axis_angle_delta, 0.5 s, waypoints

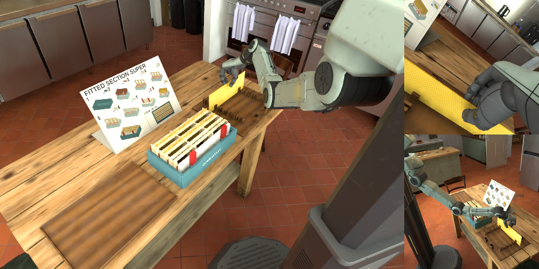R 811 -86 118, 1 1 -100, 86 51 1, 14, tips 19 39 148, 31 73 150, 8 73 150, -13 48 80. Base. Camera -260 447 871, 68 -25 -69, -32 -95 2

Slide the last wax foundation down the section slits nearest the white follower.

position: -0.1 0.0 0.0; gripper: 0.0; thumb: 0.0 0.8 0.0; index: 0.0 -1.0 0.0; middle: 0.0 -1.1 0.0; ring: 0.0 0.0 0.0
base: 0.0 0.0 0.0
